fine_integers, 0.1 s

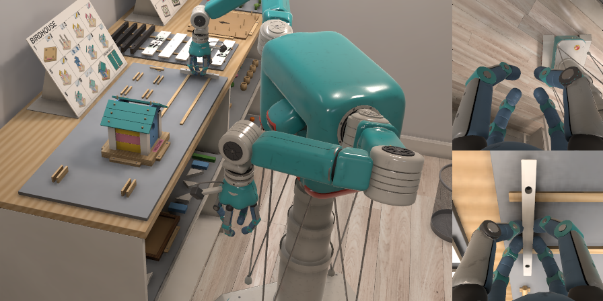R 164 -676 36, 0 0 -100, 98 21 0, 16, tips 0 -14 123, 15 0 123, 0 15 123, -14 0 123. L 387 359 216, 0 0 -100, 70 -72 0, 26, tips 0 19 123, 20 0 123, 0 -20 123, -20 0 124. Base. Camera 743 1270 1083, -28 -78 -57, -95 31 4
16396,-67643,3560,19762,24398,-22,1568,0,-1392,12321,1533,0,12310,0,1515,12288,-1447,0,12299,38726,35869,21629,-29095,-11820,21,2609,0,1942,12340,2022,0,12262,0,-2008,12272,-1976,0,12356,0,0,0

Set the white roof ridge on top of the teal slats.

16437,-67645,4049,19761,24400,-24,0,0,9,11545,-377,0,11256,0,-406,11245,286,0,11256,38725,35877,21629,-29095,-11822,24,2618,0,1940,12344,2033,0,12259,0,-2099,12323,-2018,0,12343,1,-2,-3
